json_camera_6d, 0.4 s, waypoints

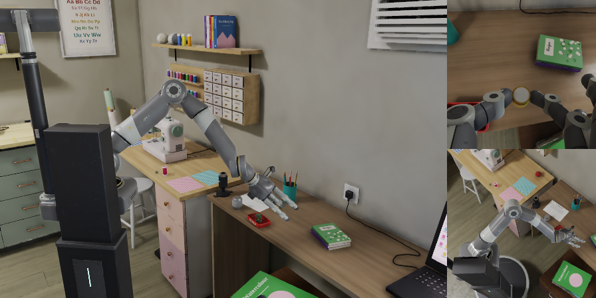R 240 238 1615, 64 61 47, 40 25 -88, 21, tips 0 -24 175, 30 95 176, 0 21 177, -30 95 177. Base. Camera 902, -1 -95 -32
{"arm": {"position": [0.240, 0.238, 1.615], "rotation": [0.654, -0.753, 0.077, 0.397, 0.255, -0.882], "gripper": 0.021, "thumb": [0.000, -0.024, 0.175], "index": [0.030, 0.095, 0.176], "middle": [0.000, 0.021, 0.177], "ring": [-0.030, 0.095, 0.177]}, "base": [0.000, 0.000, 0.000]}

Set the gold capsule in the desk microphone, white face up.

{"arm": {"position": [0.152, 0.176, 1.721], "rotation": [0.615, -0.774, 0.150, 0.506, 0.242, -0.828], "gripper": 0.007, "thumb": [0.000, -0.001, 0.166], "index": [0.030, 0.095, 0.176], "middle": [0.000, -0.012, 0.161], "ring": [-0.030, 0.094, 0.177]}, "base": [0.000, 0.000, 0.000]}
